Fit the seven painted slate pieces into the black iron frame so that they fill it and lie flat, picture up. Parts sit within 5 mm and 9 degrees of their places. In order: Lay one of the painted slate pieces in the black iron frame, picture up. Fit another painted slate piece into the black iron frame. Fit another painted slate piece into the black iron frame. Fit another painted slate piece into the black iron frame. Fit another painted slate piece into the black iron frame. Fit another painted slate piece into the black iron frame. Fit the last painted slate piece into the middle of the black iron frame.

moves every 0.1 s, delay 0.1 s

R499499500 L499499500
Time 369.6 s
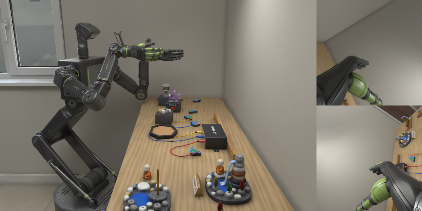C516 R497534636593484533536523409096t515488623i521606624m504606625r487607622l472604602e420595604 L527549736564482425423489437096t515512623i521394624m504394625r487393622l472396602e467627778

B501497501
B504489503
R498499498 L498498498 B509478505
B514467507
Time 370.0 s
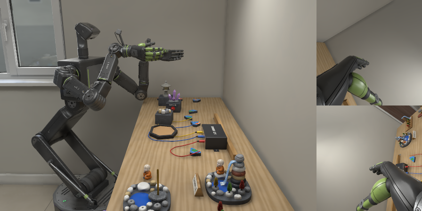C516 R498533635593484533536522409096t515488623i521606624m504606625r487607622l472604602e420595602 L527549735564482425423489437096t515512623i521394624m504394625r487393622l472396602e467627776

B518457510
B521450512
B523444513
B524441513
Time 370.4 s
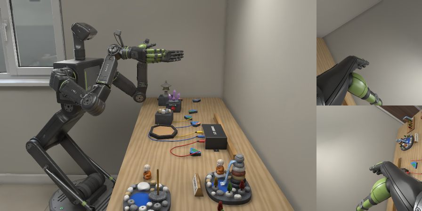C516 R500534616592484536539523411096t515488623i521606624m504606625r487607622l472604602e422596584 L526549717566482427425489435096t515512623i521394624m504394625r487393622l472396602e466627760

B525440514
B525441514
B523444514
B521447513
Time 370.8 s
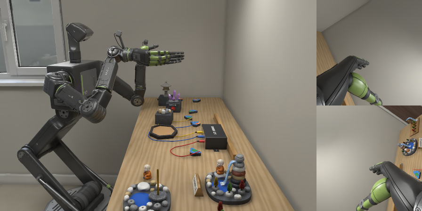C516 R504534593590484540543523412096t515488623i521606624m504606625r487607622l472604602e428595559 L526549696569482430428489431096t515512623i521394624m504394625r487393622l472396602e463627736

B519454511
B516463508
B511472506
B507483504
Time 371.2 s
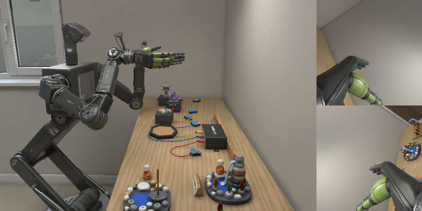C516 R507534576589484543545523414096t515488623i521606624m504606625r487607622l472604602e433595538 L526548679571483432430489429096t515512623i521394624m504394625r487393622l472396602e462627717

hold
hold
hold
hold
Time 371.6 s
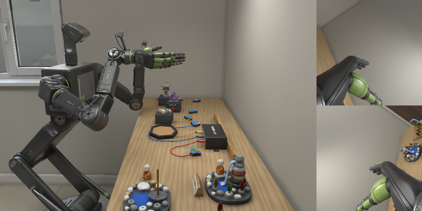C516 R507534575589484543546522414096t515488623i521606624m504606625r487607622l472604602e434595534 L526549678572482433431489429096t515512623i521394624m504394625r487393622l472396602e462627713

hold
hold
hold
hold
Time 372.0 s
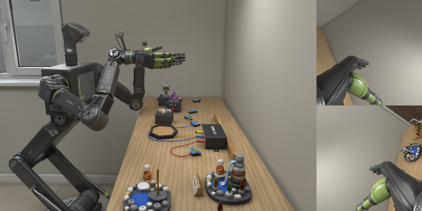C516 R508534575589484543546523414096t515488623i521606624m504606625r487607622l472604602e434595534 L526549678572482433431489429096t515512623i521394624m504394625r487393622l472396602e462627713

hold
hold
Li501500500r500511501l500502501
Li502500500m501500500r500542494l502524507
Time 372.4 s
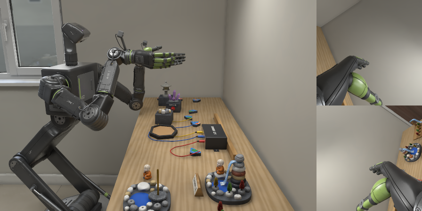C516 R507534575589484543546522414096t515488623i521606624m504606625r487607622l472604602e434595534 L526549678572482433431489429096t515512623i521394624m504394625r487394622l472396602e462627713

Li502500500m502500500r502563467l506554496
Lr503550448l507560468
Ll505537455
Ll501510465
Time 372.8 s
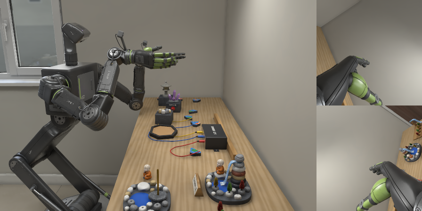C516 R507534575589484543546523414096t515488623i521606624m504606625r487607622l472604602e434595534 L526549678572482433431489429096t515512623i523394624m506394625r490460580l478459586e462627713

Ll500500486
Lt500499500i500501500m500501500r500499495l500499494
L498498503506499503500t500488501i500515501m500512500
R499498500 L497497508514498509500
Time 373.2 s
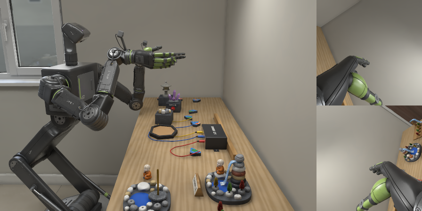C516 R507534575589484543546523414096t515488623i521606624m504606625r487607622l472604602e434595534 L526549678572483433431489429096t515511623i523396625m506395625r490460568l478461561e462627713

R499495500 L496495514522497514500t500486501i501513500m500512500
R498493500 L495495519529497518500t500488500i501509500m500512500
R498489500 L493495525533498519500t500494500i500505500m500511500
R499486499 L492495529534499518500t500495500i500504500m500505500e498443543
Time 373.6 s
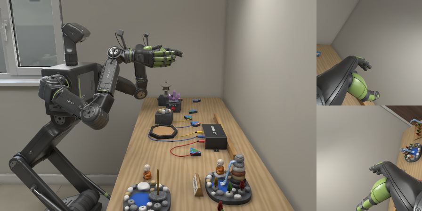C516 R507532575589484543546522414096t515488623i521606624m504606625r487607622l472604602e434594534 L525549685574523437435501424065t515494624i524414625m506412625r490460566l479461560e468612723

R499482499 L492497535534500515500t500497500e480445553
R498480499 L491499542533502512500t500490500i500505500m500503500r500500498l500500498e463451557
R498480500 L491501544528504509500t500497500i500502500m500503500r500500499l501500500e457464548
R498482500 L491502543521506506500t500501500i500499500m501501500r500500501
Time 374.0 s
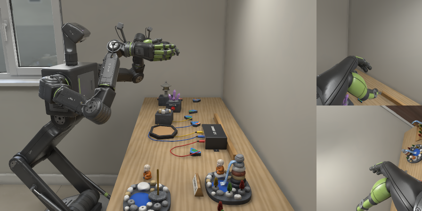C516 R508525575589484543546523414096t515488623i521606624m504606625r487607622l472604602e437589536 L521550702565564459432524431054t515487624i524418625m506417625r490460565l478461559e461589745

R499484499 L491503540518507504500i500498500r500500501l500500501
R499487498 L492502535515506502500m500499500
R498490498 L493500529513505501500
R498491498 L494501527511505501500
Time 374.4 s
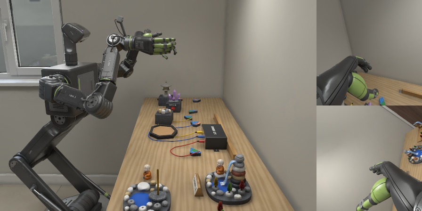C516 R507519575589484543546523414096t515488623i521606624m504606625r487607622l472604602e438584537 L518552719558577472425536445057t515490624i524417625m506417625r490460566l479461560e442582759

R499492499 L494503528511505502500
R500491499 L492505537514507503500
R499491499 L489507549518510504500
R497493500 L488509555520512505500
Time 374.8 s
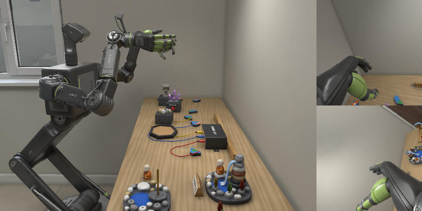C516 R508515575589484543546523414096t515488623i521606624m504606625r487607622l472604602e439581538 L515554734552583481419543461058t515490624i524417625m506417625r490460566l478461560e443591757

R497496500 L488510556521512506500
R498497499 L488511555521512507500
L488513554520512507500
L488515554519513508500
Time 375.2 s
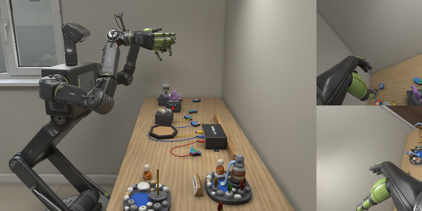C516 R507514575589484543546523414096t515488623i521606624m504606625r487607622l472604602e440580538 L511560759543590498410542489058t515490624i524417625m506417625r490460566l478461560e441596757

L488519554518513508500
L488523552517513508500
L489528550515512508500
L490534545514511508500
